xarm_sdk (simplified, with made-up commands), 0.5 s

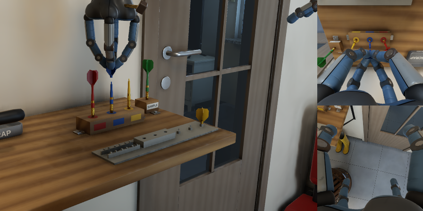R 592 -309 250, 56 31 -77, -5 -91 -40, 195, tips 0 -110 179, 109 0 179, 0 109 179, -109 0 179. L 739 235 169, 1 0 -100, -91 42 -1, 2, tips 0 11 178, 11 0 178, 0 -11 178, -11 0 178. Base. Camera -262 566 363, 87 -41 -28, -41 -91 4
right.set_servo_cartesian([591.5, -309.2, 249.8, -152.3, -29.5, -17.8])
right.set_gripper_position(850)
right.move_thumb(0.0, -109.6, 178.9)
right.move_index(109.4, 0.0, 179.0)
right.move_middle(0.0, 109.4, 179.0)
right.move_ring(-109.4, 0.0, 179.0)
left.set_servo_cartesian([738.7, 235.3, 169.1, -179.6, 0.0, -114.7])
left.set_gripper_position(10)
left.move_thumb(0.0, 10.8, 177.7)
left.move_index(10.9, 0.1, 178.0)
left.move_middle(-0.1, -11.0, 177.6)
left.move_ring(-11.1, 0.2, 178.1)
base.move(0.0, 0.0, 0.0)

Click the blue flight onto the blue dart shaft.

right.set_servo_cartesian([591.5, -309.2, 249.9, -152.3, -29.6, -17.8])
left.set_servo_cartesian([737.0, 235.1, 156.0, -178.9, -0.1, -114.7])
left.set_gripper_position(0)
left.move_thumb(0.0, -6.8, 166.5)
left.move_index(-16.1, 0.3, 159.0)
left.move_middle(0.0, 14.9, 159.5)
left.move_ring(15.8, 0.3, 159.2)
base.move(0.0, 0.1, 0.0)
